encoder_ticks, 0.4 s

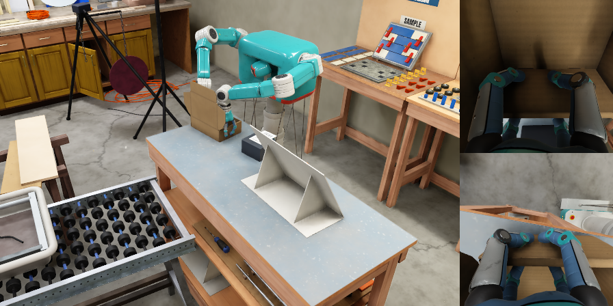R joints 114 14 -129 73 -50 58 99, 498 -83 29, 1 -21 -98, -75 65 -15, 14, tips 0 -14 119, 13 0 121, 0 14 117, -13 0 119. L joints 87 37 -88 85 -88 78 -68, 493 133 33, -1 6 -100, -68 -73 -4, 38, tips 0 31 124, 30 0 123, 0 -21 123, -21 0 123. Torso joints 443. Base. Camera 1669 1507 1067, -55 -63 -54, -75 66 0
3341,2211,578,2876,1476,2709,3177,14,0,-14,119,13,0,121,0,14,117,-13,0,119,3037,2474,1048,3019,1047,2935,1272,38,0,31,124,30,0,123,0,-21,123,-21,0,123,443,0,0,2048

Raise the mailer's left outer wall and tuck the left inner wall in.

3330,2204,574,2869,1475,2710,3174,0,0,-1,111,-14,0,102,0,-3,108,10,0,104,3013,2522,1067,3050,1063,2870,1244,29,0,28,123,27,0,123,0,-14,123,-13,0,123,443,0,0,2048
